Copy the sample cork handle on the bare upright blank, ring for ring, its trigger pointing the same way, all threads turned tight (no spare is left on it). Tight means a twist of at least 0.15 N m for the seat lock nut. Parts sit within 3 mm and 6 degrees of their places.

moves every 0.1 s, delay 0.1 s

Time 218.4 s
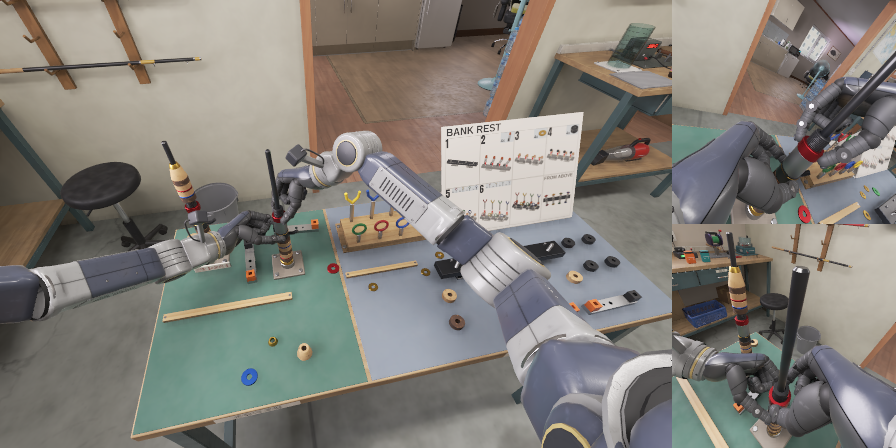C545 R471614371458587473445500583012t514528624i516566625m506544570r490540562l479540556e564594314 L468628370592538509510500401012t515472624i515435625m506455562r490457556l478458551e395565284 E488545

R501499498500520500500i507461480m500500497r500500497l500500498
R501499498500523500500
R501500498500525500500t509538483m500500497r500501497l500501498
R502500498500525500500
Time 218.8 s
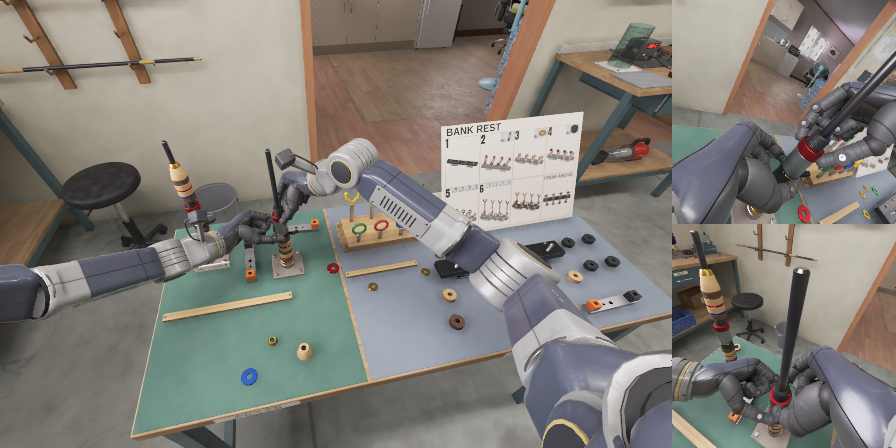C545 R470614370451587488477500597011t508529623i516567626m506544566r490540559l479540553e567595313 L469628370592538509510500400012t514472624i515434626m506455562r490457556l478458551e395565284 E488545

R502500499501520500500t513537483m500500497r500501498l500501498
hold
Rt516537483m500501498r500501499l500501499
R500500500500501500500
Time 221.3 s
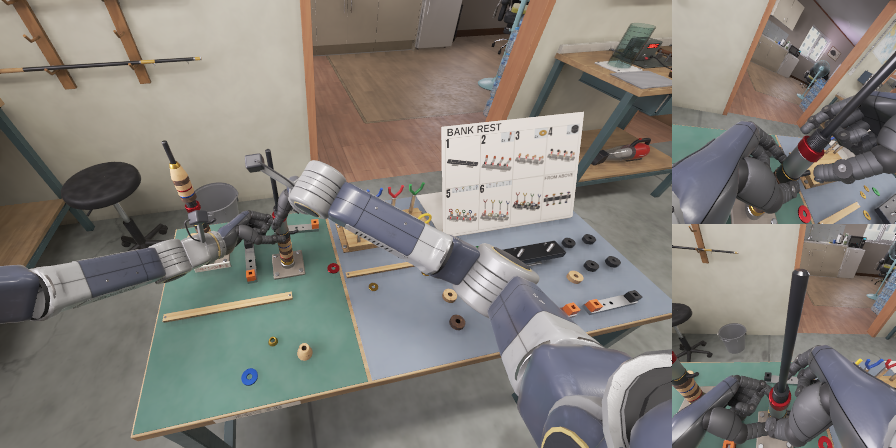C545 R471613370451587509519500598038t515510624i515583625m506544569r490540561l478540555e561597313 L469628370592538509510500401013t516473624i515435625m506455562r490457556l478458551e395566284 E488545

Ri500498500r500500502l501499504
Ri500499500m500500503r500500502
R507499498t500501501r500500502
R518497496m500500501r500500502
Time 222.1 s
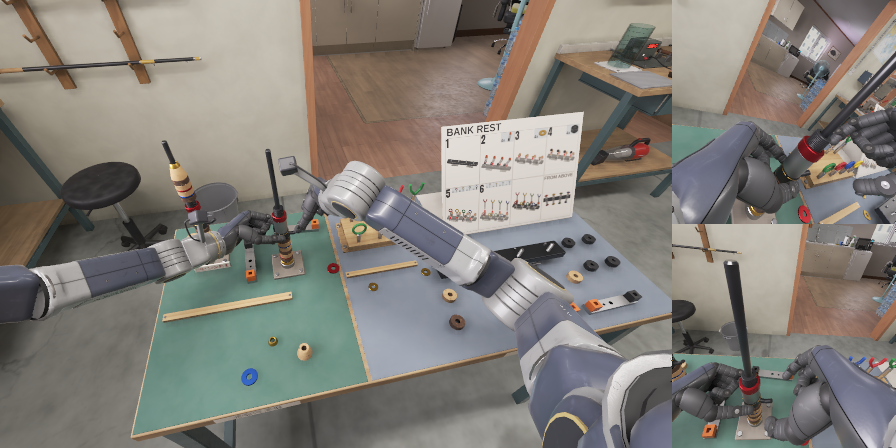C545 R488613365451587505508500600035t515513624i515581625m506544574r490540566l479539559e577601305 L468628370592538509510500401013t516473624i515435625m506455562r490457556l478458551e395565284 E488545

R546513482500486500500e540515462
R545516481500486499500e535514460
R545517480500486499500e530512459
R545516480500486499500e526509459
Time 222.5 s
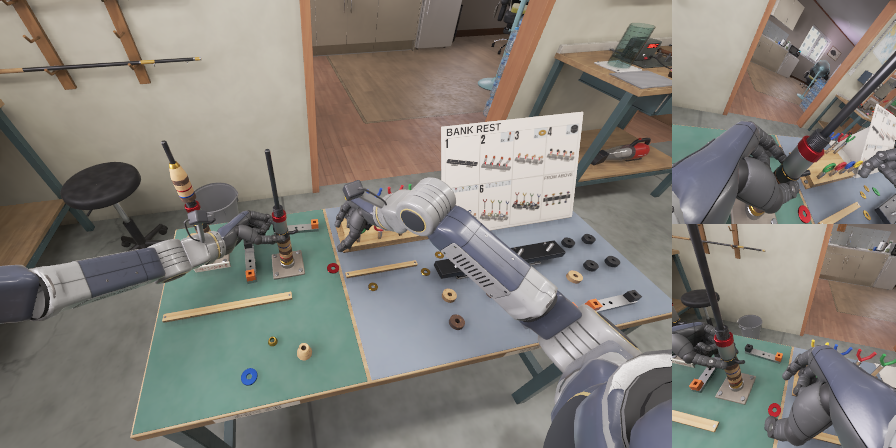C545 R508620357451587495487499599035t515513624i515581625m506544574r490540566l479539559e593607286 L468628370592538509510500401013t516473624i515435625m506455562r490457556l478458551e395565284 E488545

R545517480500486499500e521506460
R544517481500486499500
R545517481500486499500
R545517480499486499500
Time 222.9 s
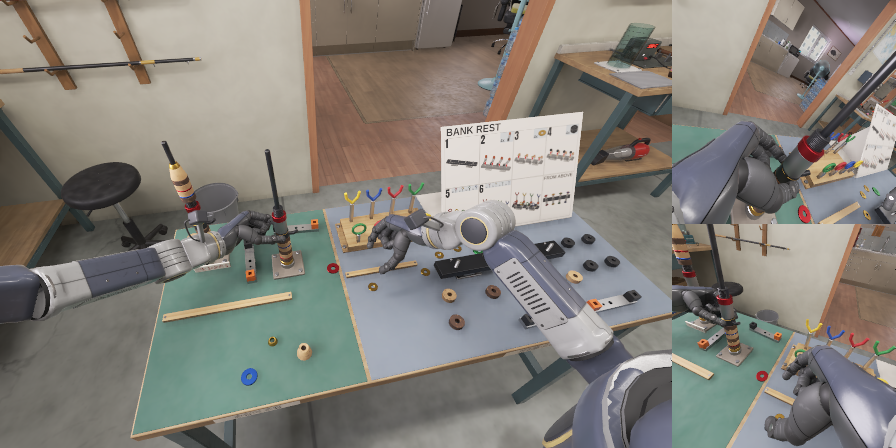C545 R528628348454587485467499594035t515513624i515581625m506544574r490540566l479539559e600611269 L468628370592538509510500401013t516473624i515435625m506455562r490457556l478458551e395566284 E488545

R545517480499486499500
R544517481500486499500
R544517481500486499500e508496482
R544517480500486499500
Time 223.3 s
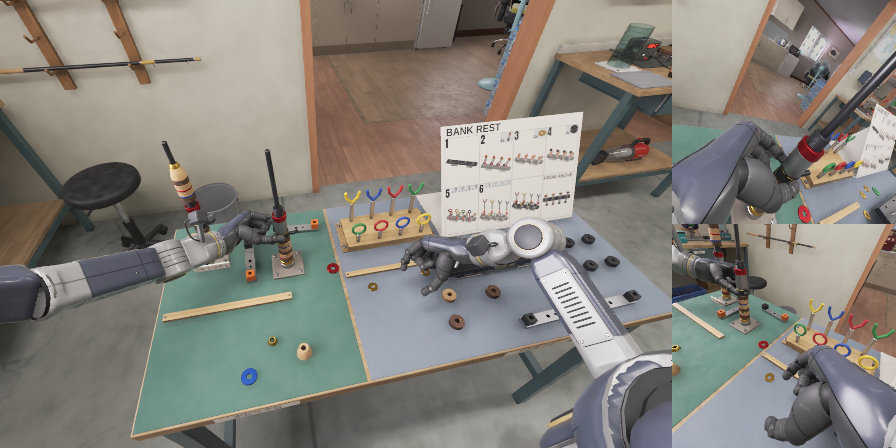C545 R550636338459588475447499585035t515513624i515581625m506544574r490540566l479539559e603611257 L468628371592538509510500401013t516473624i515435625m506455562r490457556l478458551e395565284 E488545

R544517480500487499500
R542518481500488499500
R535519484500491499500
R523518489500495499500
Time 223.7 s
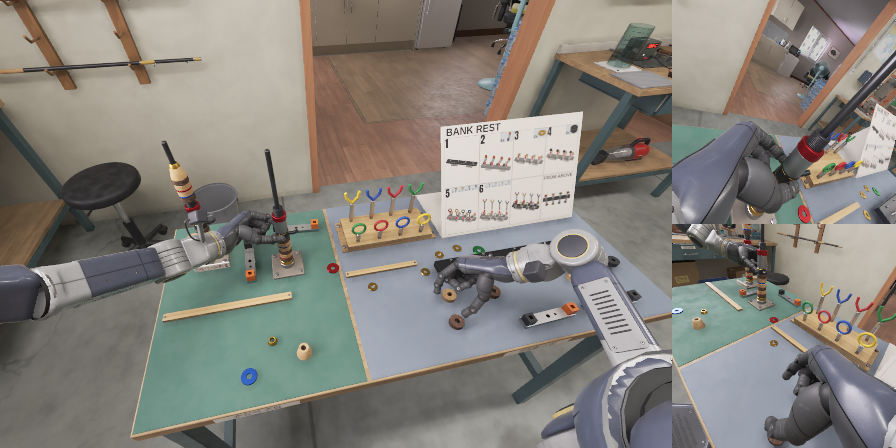C545 R567644330464588470435499576035t515513624i515581625m506544574r490540566l479539559e604610252 L468628371592538509510500401013t516473624i515435625m506455562r490457556l478458551e395565284 E488545

R512514493
R504506497e502498499
hold
hold
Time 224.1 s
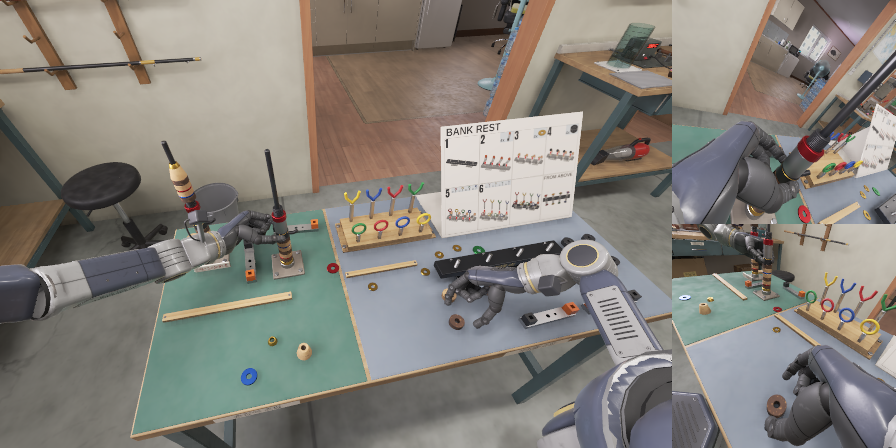C545 R569647329465588469434500575035t515513624i515581625m506544574r490540566l479539559e604610251 L468628371592538509510500401013t516473624i515435625m506455562r490457556l478458551e395565284 E488545

hold
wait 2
R498500499
hold
hold
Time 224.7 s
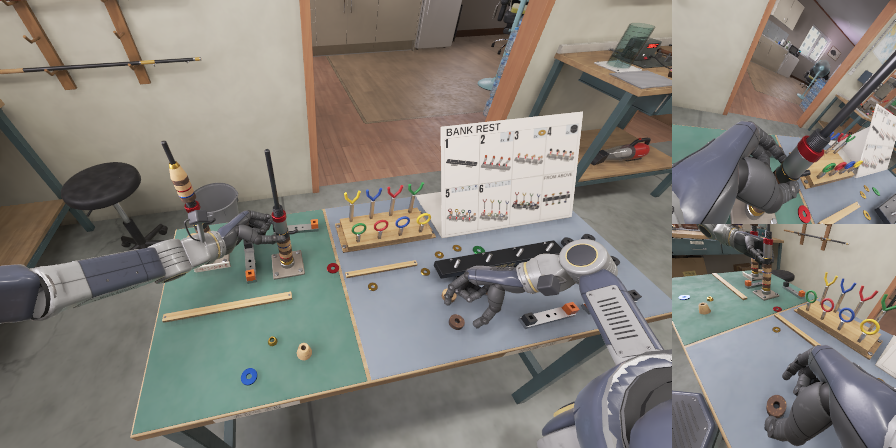C545 R568647329465588469434500575035t515513624i515581625m506544574r490540566l479539559e604610251 L468628371592538509510500401013t516473624i515435625m506455562r490457556l478458551e395565284 E488545

hold
R500510499t500505500i500495500 L500500498500494500500t504469488i507536483r500499499l500500499
R500520499 L500500497500487500500t504475492i506530488
R500520498i500495500 L501500496500485500500t503479494i505526490
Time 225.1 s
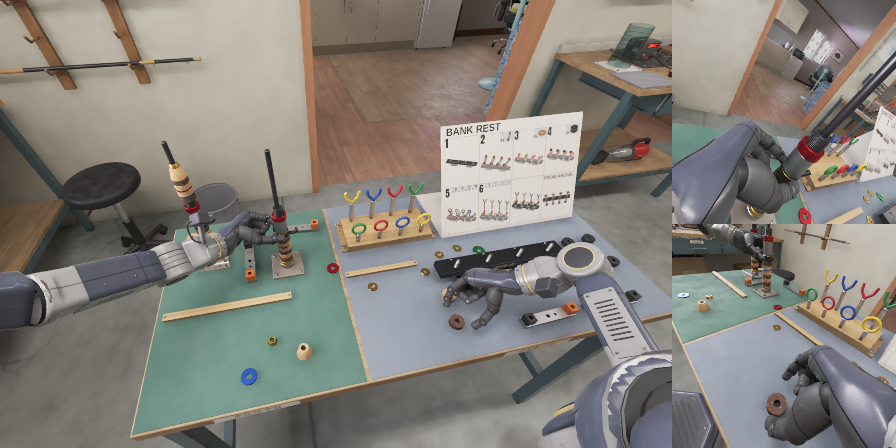C545 R568652329465588469434500575030t515516624i515578625m506544574r490540566l479539559e602611251 L468628371591538518520500402013t516474624i515436625m506455562r490457556l478458551e391571279 E488545

R500515499t500504500i500495500 L501500496500487500500t503481495i504523492
R500508499i500495500 L501499497500492500500t502483496i502521493
R500502499t500503500i500495500 L501497498t500485497i498520493
Rt500504500i500495500 Li501518494
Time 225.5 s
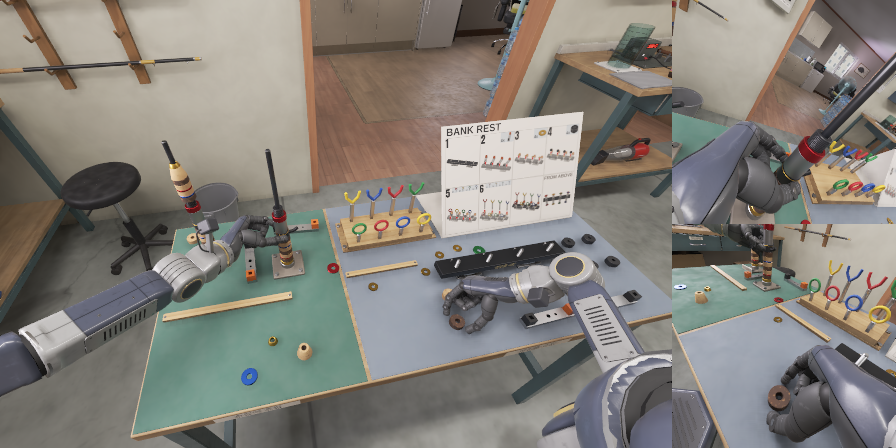C545 R569656329465588469434500575024t515519624i515572625m506544574r490540566l479539559e601613251 L468628370588538530532500405014t516475625i516436626m506455562r490457555l478458550e389589269 E488545

Ri500495500 Lt502485496i502517494
Rt500504500i500495500 Li502516495
Rt500504500i500495500 Lt502486496
Rt500504500i500494500 Lt502486497
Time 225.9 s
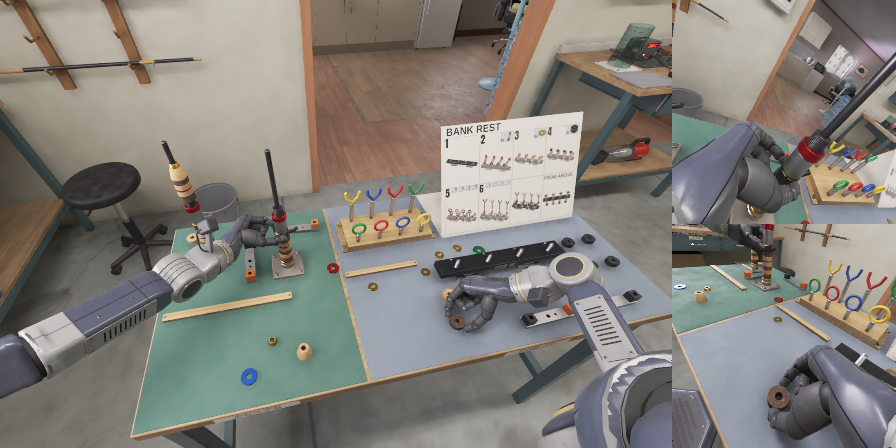C545 R568656329465588469434500575018t515523624i515567626m506544574r490540566l479539559e601613251 L468628370588538530532500405014t516475625i516436626m506455562r490457555l478458550e389589269 E488545

R500497499t500501500i500497499 Li502516495
R499487499500501500500t500506499i501493498m500500498r500501499l500500499 Lt502487497i502515495
R497475500500502500500t501511498i502490497m500500497r500500497l500500497e507493500
R491463503500503500500t501512497i502490497m500500497l501500497e509490503
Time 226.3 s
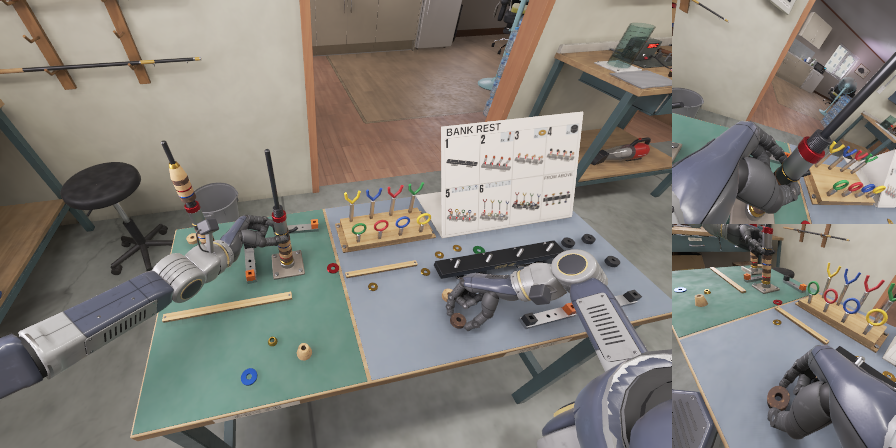C545 R567649330464588470436500576016t515524624i515566625m507544572r490540564l479539557e603611250 L468628370588538530532500405015t516475625i516436625m506455562r490457555l478458550e389589269 E488545

R483456507500504500500t501513497i501488497m500500497r500500497e509489508
R474458511500505500500m500500497r500500497l501501498e508490514
R467462515500505500500i501488497m500500497l500500498
R464465516500505501500m500500497r500500497l500500498
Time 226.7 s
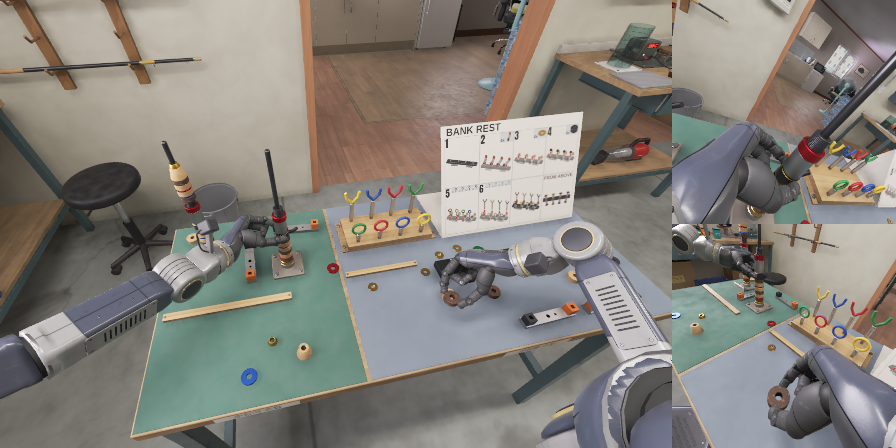C545 R555631336463588472441501581016t515524624i515566625m507544569r490540561l479540555e606607256 L468628370588538530532500405015t516475625i516436625m506455562r490457555l478458550e389589269 E488545

R463467517501506501500m500500497l500500498
R463468517501506500500m500500497r500501497l500501498
R463467517500505500500e503483534
R463467517500505501500m500500497l500501498e501480536
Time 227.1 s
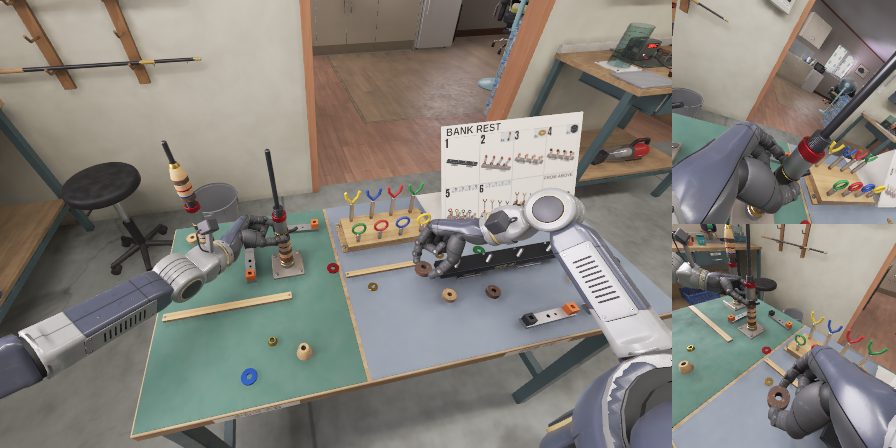C545 R539617344460588475448500585016t515524624i515566625m507544565r490541558l479540553e607601269 L468628370588538530532500405015t516475625i516436625m506455562r490457555l478458550e389589269 E488545

R463467516500505501500r500501499
R463467516501506500500
R463468517501506500500m500501499r499501499l500501499
R463467517500505500500
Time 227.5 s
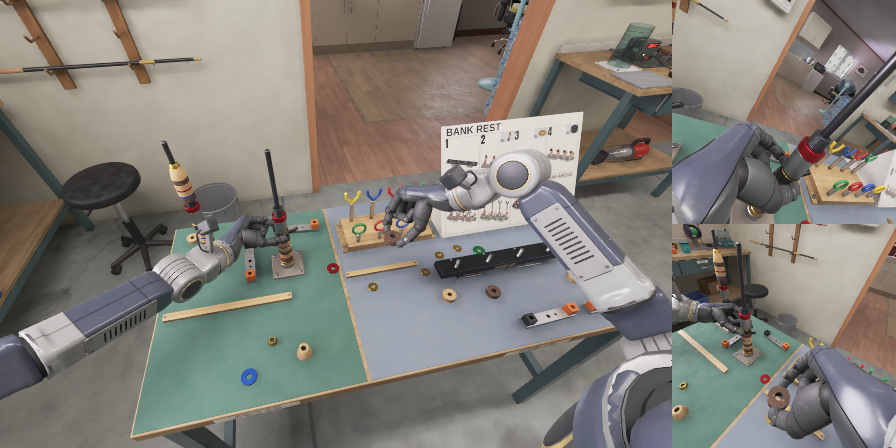C545 R525604351459589478454500589016t515524624i515566625m507544563r490542557l478541551e605592285 L468628370588538530532500405015t516475625i516436625m506455562r490457555l478458550e389589268 E488545

R463467517500505501500e485472539
R463467517501506501500r500501499e483471536
R463467516501506500500e477471536
R463467516500505500500e474471534
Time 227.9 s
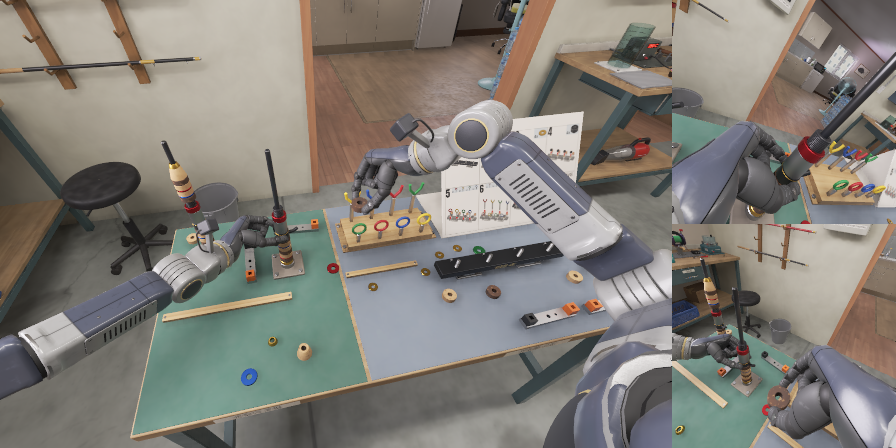C545 R509590360457588482461500592016t515524624i515566625m507545563r490542556l478542551e598579302 L468628370588538530532500405015t516475625i516436625m506455562r490457555l478458550e389589268 E488545

R463468517500505500500e473470530
R463468516501505500500
R463467516501505501500
R463468515500505501500
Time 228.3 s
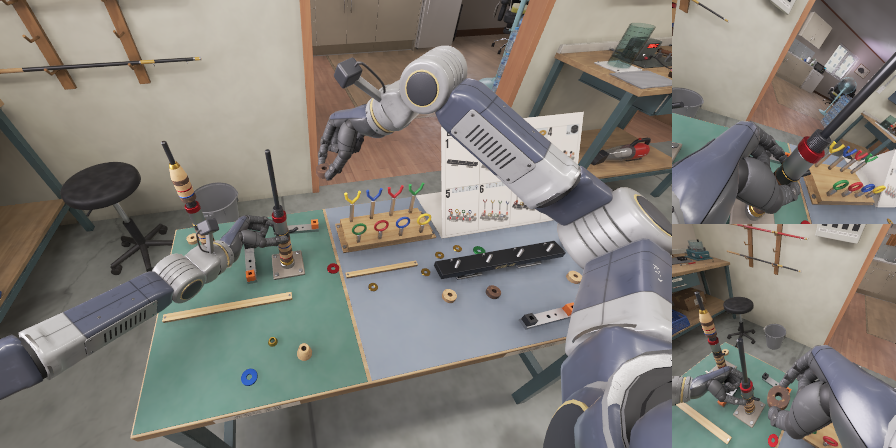C545 R490574369455588485469500595016t515524624i515566625m507545563r490543556l478542551e585566314 L468628370588538530532500405015t516475625i516436625m506455562r490457555l478458550e389589268 E488545

R463470513500505500500
R469478508501503500500
R477487503e479486507
R488495500
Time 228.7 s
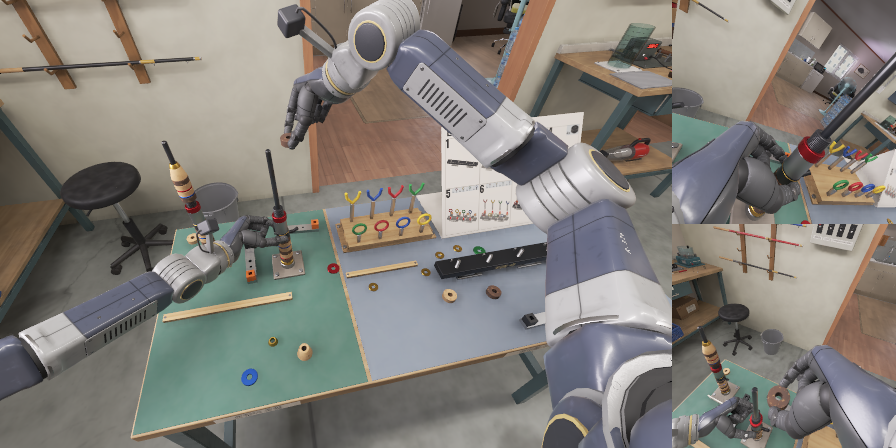C545 R479567373455588487472500596016t515524624i515566625m507545563r490543556l478542551e572557320 L469628370588538530532500405015t516475625i516436625m506455562r490457555l478458550e390590268 E488545

R497498498
hold
hold
hold
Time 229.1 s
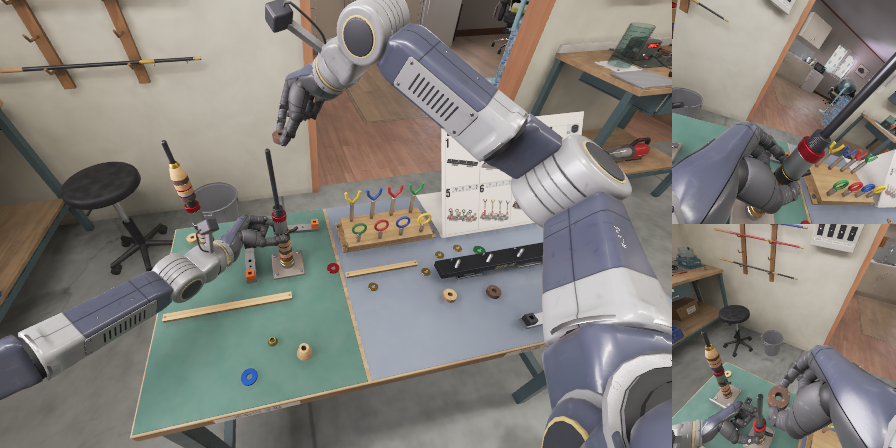C545 R478566373455588487472500596016t515524624i515566625m507545563r490543556l478542551e571556320 L468628370588538530532500405015t516475625i516436625m506455562r490457555l478458550e389589268 E488545

hold
R501499498
R502499498
hold
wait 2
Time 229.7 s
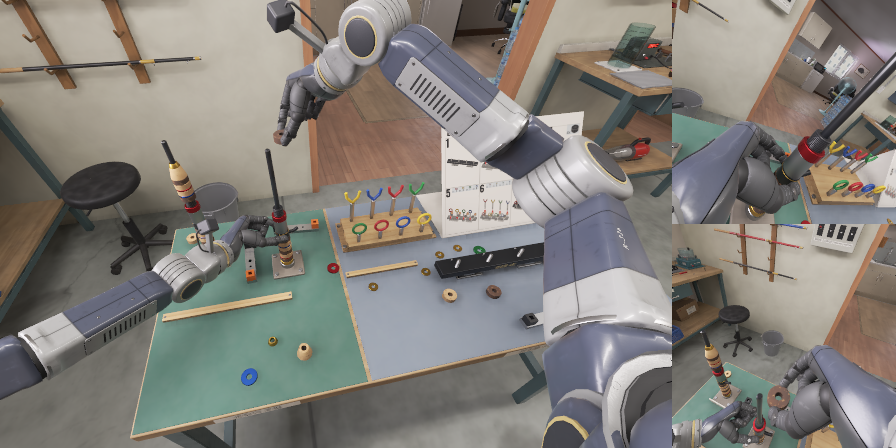C545 R478566372455588487472500596016t515524624i515566625m507545563r490543556l478542551e572556320 L468628370588538530532500405015t516475625i516436625m506455562r490457555l478458550e389589268 E488545

R494500497 Lt501493499i501508498
R488501496 Lt500499500i500501500
R486501495 Lt500502500i500499500
R487501495 Lt500503500i500497500
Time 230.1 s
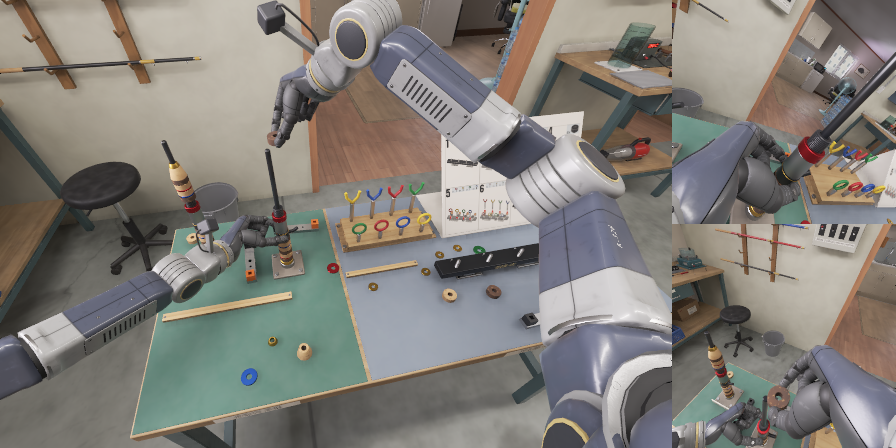C545 R474567372455588487472500596016t515524624i515566625m507545563r490543556l478542551e569556321 L469628370588538530532500405017t516476625i515434626m506455562r490457555l478458550e389589268 E488545

R490502496 Lt500504500i500497500
R495504498 L499500498t500507500i500491500m500501503r500501502l500501501
R498507498 L491500496t500504500m500501507r500504504l500501503
R500508498 L481498492m500502507r500501505l501502506
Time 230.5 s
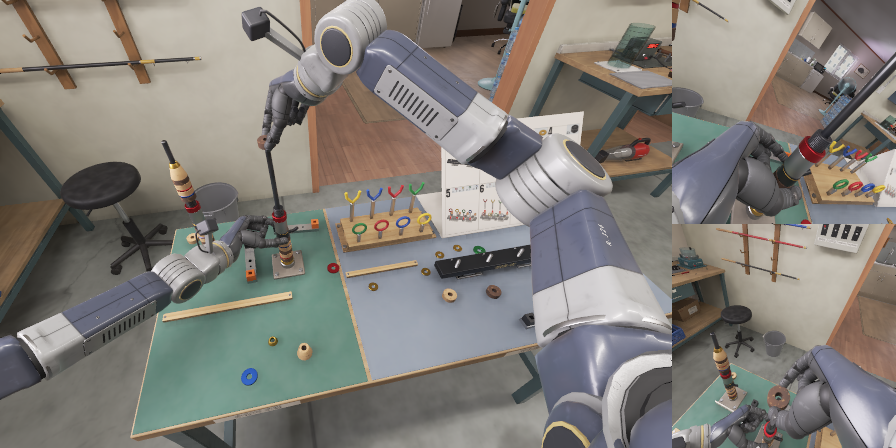C545 R471569371455588487472500596016t515524624i515566625m507545563r490543556l478542551e567557322 L467628369588538530532500405026t516482625i515426626m506456565r490458557l478459551e388588268 E488545

R500509499 L471496489m500501507r500501504l501501504
R500511499 L465495487m500500505r500500506
R500518498e504508499 L470494488m500499504l500500502
R501527499t500512498r500501500 L480494491r500500504
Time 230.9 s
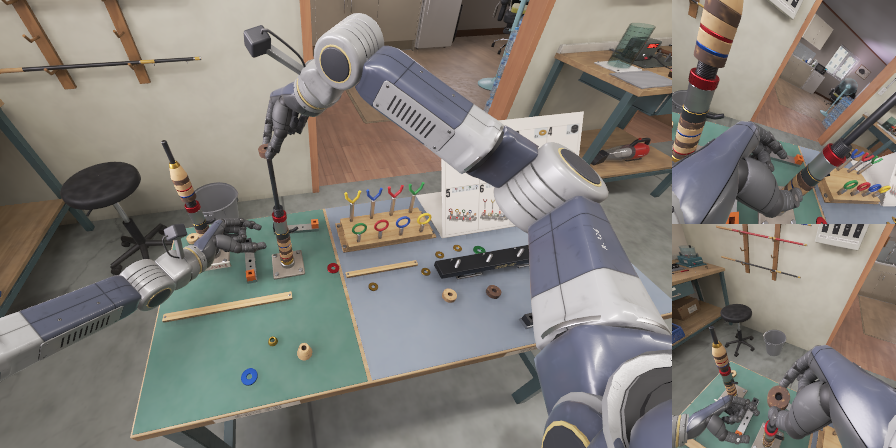C545 R471574371455588487472500596016t515524624i515566625m507545563r490543556l478542551e568560322 L453626365588538530532500405027t516482625i515424626m506457573r490460564l479460556e382575265 E488545

R501536499 L490496495r500500502
R501543499 Ll500500502
R501544499e504524496
R501542499e505521495
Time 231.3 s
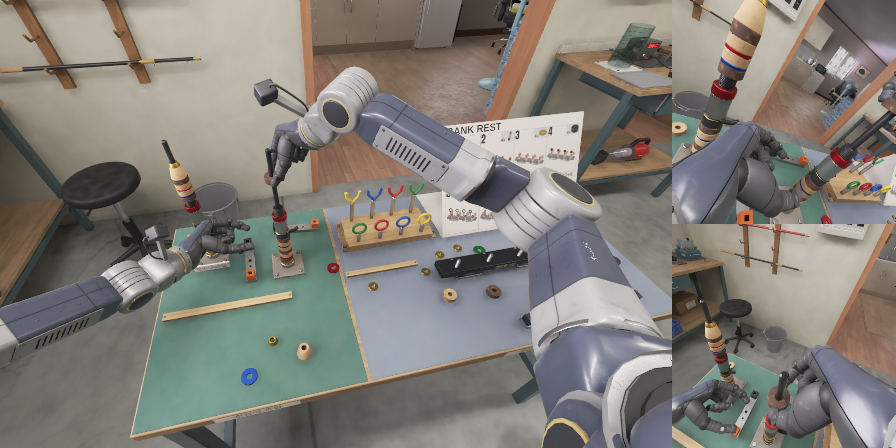C545 R471595371455588487472500596016t514524625i515566625m507545563r490543556l478542551e570570320 L451626364588538530532500405027t516482625i515424626m506456574r490460566l478460559e381572264 E488545

R501535499
R501527498 Ll501501501
R501516499
R500508499
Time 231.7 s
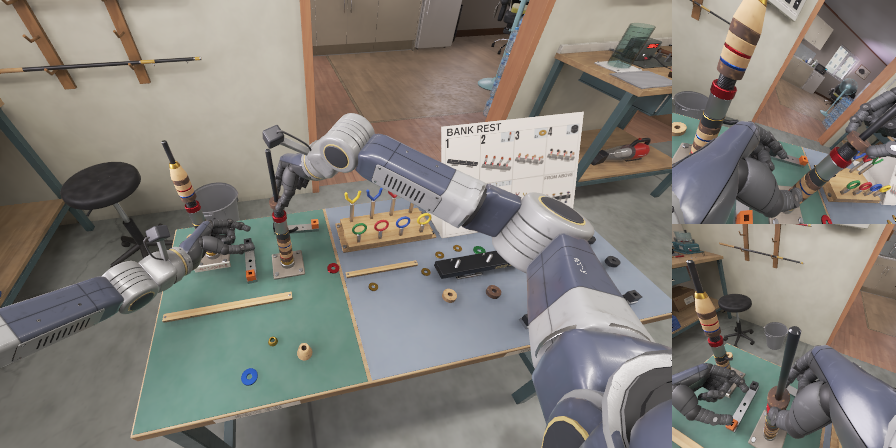C545 R471605371455588487472500596016t514524625i515566625m507545563r490543556l478542551e571577318 L451626364588538530532500405027t516482625i515424626m506456574r490460566l479461559e381572264 E488545

R500503499
hold
hold
hold
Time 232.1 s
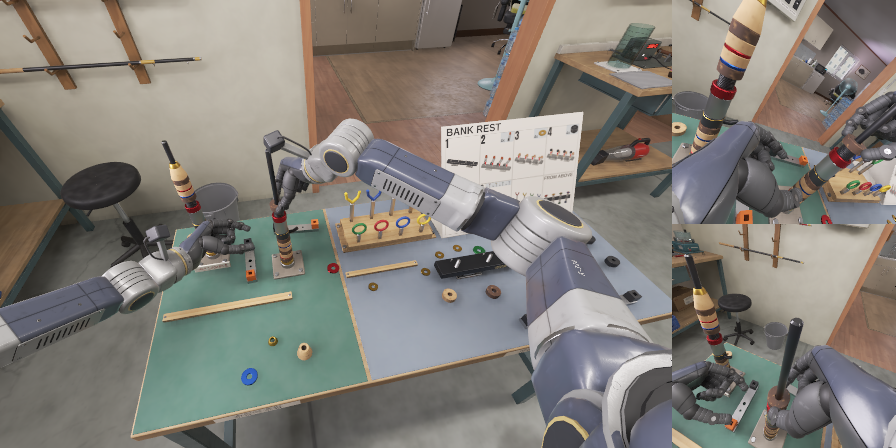C545 R471605371455588487472500596016t515524625i515566625m507545563r490543556l478542551e571578318 L451626364588538530532500405027t516482625i515424626m506456574r490460566l479461560e381572264 E488545

hold
L500498498500499501500
L498496496499497503500
L497494494498496505500
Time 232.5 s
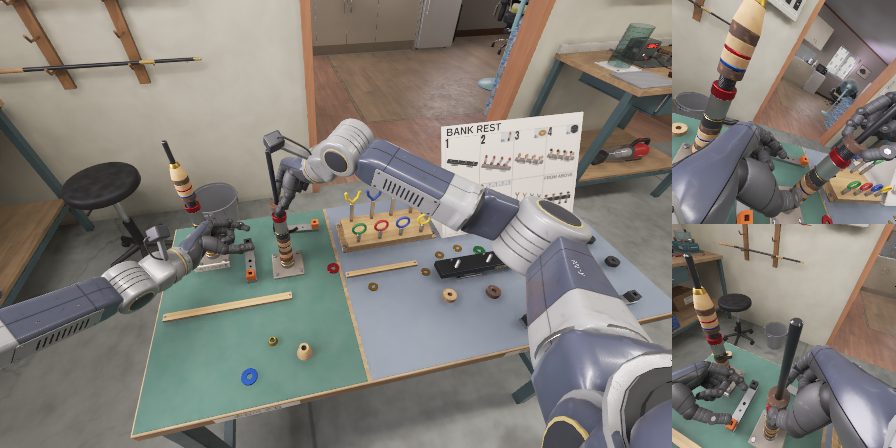C545 R471605371455588487472500596016t515524625i515566625m507545563r490543556l478542551e571578318 L450625363586540531534500406027t516482625i515424626m506456574r490460566l479461560e380573262 E488545

L496492491497497506500
L496490487496498507500
L496487482495498509500e493505479
L496484477495500510500e494511474
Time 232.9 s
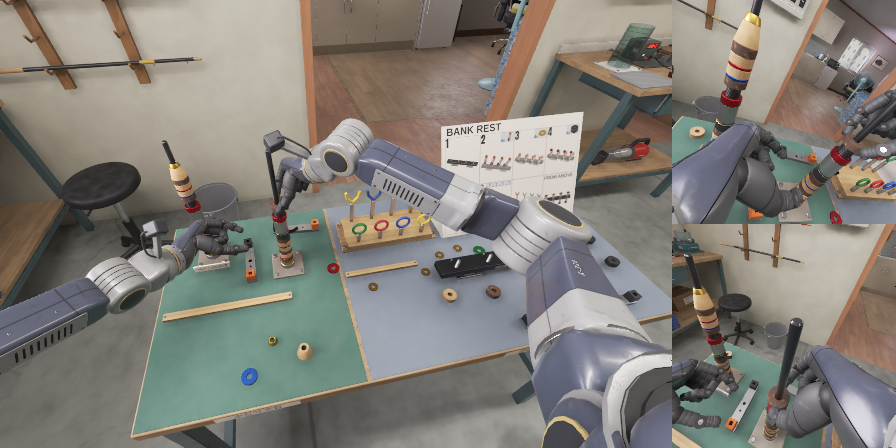C545 R471605371455588487472500596016t515524625i515566625m507545563r490543556l478542551e571578318 L448621358580551532538499408027t516482625i515424626m506456574r490460566l479461560e377576253 E488545

L496481471495503511500e495510473
L495479466495505513500e496509473
L495479462495507514500e497508473
L495480459496509514500e498508473
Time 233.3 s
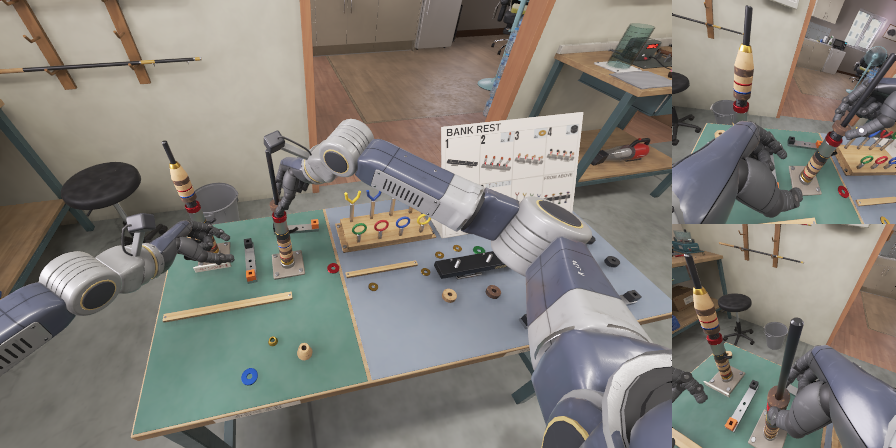C545 R471605371455588487472500596016t515524625i515566625m507545563r490543556l478542551e571578319 L444613344570567523533499405027t516482625i515424626m506456574r490460566l479461560e375581240 E488545

L495481457496510514500e500509474
L494483457497510514500e502509477
L494486459497509514500e502508479
L495490464497509513500e502507484
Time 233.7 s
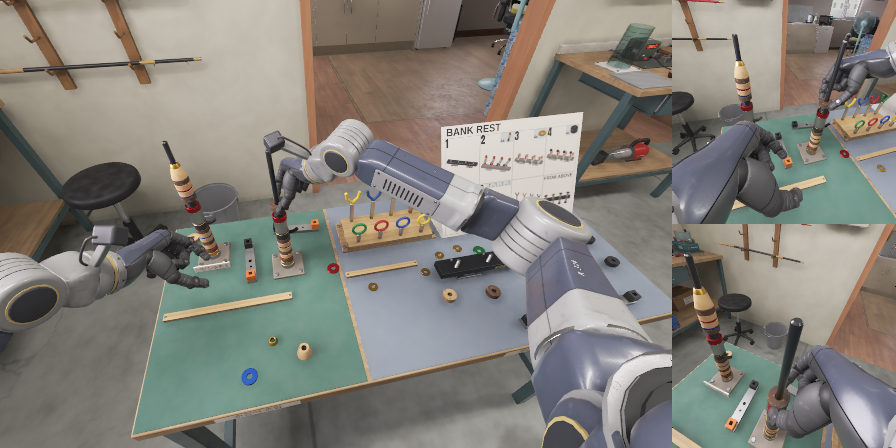C545 R471605371455588487472500596016t515524625i515566625m507545563r490543556l478542551e571578319 L440606323555583510518500402027t516482625i515424626m506456574r490460566l479461560e375585229 E488545

L495493471498508510500e502505487
L497495478498506507500e501503491
L498497486499503505500e501502496
hold
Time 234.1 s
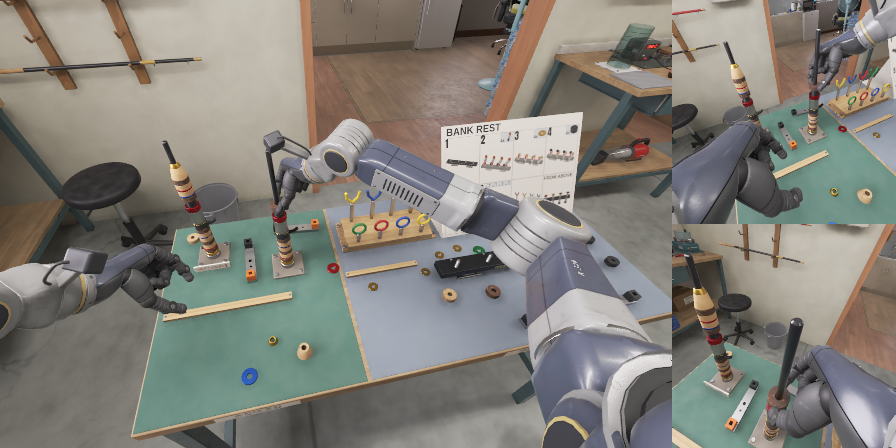C545 R471605371455588487472500596016t515524625i515566625m507545563r490543556l478542551e571578319 L438604315546588506511500401027t516482625i515424626m506456574r490460566l479461560e376587224 E488545

hold
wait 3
L501499499
hold
hold
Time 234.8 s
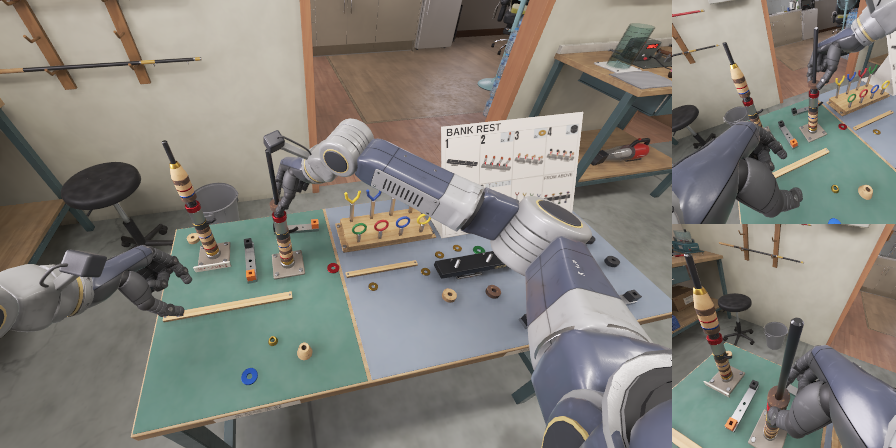C545 R471605371455588487472500596016t515524625i515566625m507545563r490543556l478542551e571578319 L438604315547588505511500401027t516482625i515424626m506456574r490460566l479461560e376587224 E488545

hold
Lt499501500i499497500
Lt499510501i499488501
Lt499520500i499478500
Lt500526498i500475498
Lt501521497i501482497
